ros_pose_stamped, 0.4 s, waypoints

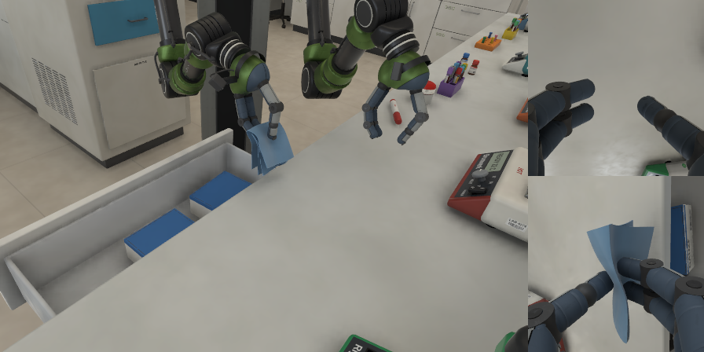R 665 43 265, 53 33 -78, -56 -56 -62, 3, tips 0 -10 144, 12 9 146, -12 12 146. L 673 283 274, 29 -8 -95, 70 69 16, 36, tips 0 27 146, 12 -26 146, -12 -26 147. Camera 1270 -50 616, -79 12 -60, 10 99 7
right_pose: {position: {x: 0.6646, y: 0.0429, z: 0.2645}, orientation: {x: -0.862, y: 0.383, z: -0.186, w: 0.274}}
right_gripper: {position: 0.0033}
right_thumb: {thumb_x: 0.0000, thumb_y: -0.0099, thumb_z: 0.1440}
right_index: {index_x: 0.0115, index_y: 0.0094, index_z: 0.1457}
right_middle: {middle_x: -0.0115, middle_y: 0.0116, middle_z: 0.1458}
left_pose: {position: {x: 0.6727, y: 0.2832, z: 0.2741}, orientation: {x: 0.391, y: 0.908, z: 0.023, w: 0.150}}
left_gripper: {position: 0.0360}
left_thumb: {thumb_x: 0.0000, thumb_y: 0.0271, thumb_z: 0.1457}
left_index: {index_x: 0.0115, index_y: -0.0259, index_z: 0.1464}
left_middle: {middle_x: -0.0115, middle_y: -0.0261, middle_z: 0.1468}

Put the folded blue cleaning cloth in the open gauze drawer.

right_pose: {position: {x: 0.7458, y: -0.0760, z: 0.2620}, orientation: {x: -0.847, y: 0.437, z: -0.187, w: 0.236}}
right_gripper: {position: 0.0016}
right_thumb: {thumb_x: 0.0000, thumb_y: -0.0098, thumb_z: 0.1437}
right_index: {index_x: 0.0115, index_y: 0.0078, index_z: 0.1450}
right_middle: {middle_x: -0.0115, middle_y: 0.0106, middle_z: 0.1455}
left_pose: {position: {x: 0.6728, y: 0.2829, z: 0.2741}, orientation: {x: 0.391, y: 0.908, z: 0.022, w: 0.150}}
left_gripper: {position: 0.0364}
left_thumb: {thumb_x: 0.0000, thumb_y: 0.0277, thumb_z: 0.1456}
left_index: {index_x: 0.0115, index_y: -0.0258, index_z: 0.1461}
left_middle: {middle_x: -0.0115, middle_y: -0.0268, middle_z: 0.1466}
